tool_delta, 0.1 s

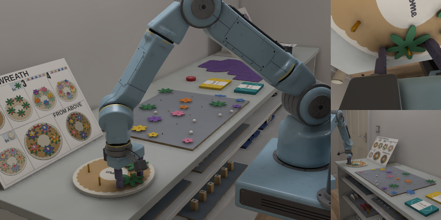R -130 537 938, 0 100 0, 61 0 79, 69. Base. Camera 563, -1 34 94, 100 3 0

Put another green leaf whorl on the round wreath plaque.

R500499500500500500503
